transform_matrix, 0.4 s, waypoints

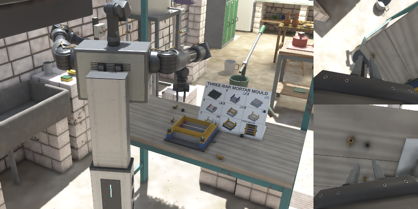R 573 -334 965, 0 0 -100, -8 -100 0, 36. L 398 198 1074, 0 0 -100, 31 -95 0, 20. Base. Camera -1524 -359 1933, 90 8 -43, 10 -100 1
right matrix: 0.997 -0.076 -0.003 0.573 -0.076 -0.997 0.000 -0.334 -0.003 0.000 -1.000 0.965; gripper: 0.036
left matrix: 0.951 0.310 0.002 0.398 0.310 -0.951 0.002 0.198 0.002 -0.001 -1.000 1.074; gripper: 0.020
base: 0.000 0.000 0.000

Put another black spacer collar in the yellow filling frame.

right matrix: 0.997 -0.076 0.002 0.610 -0.076 -0.997 -0.001 -0.352 0.002 0.001 -1.000 0.936
left matrix: 0.951 0.310 0.001 0.399 0.310 -0.951 0.001 0.199 0.001 -0.001 -1.000 1.073
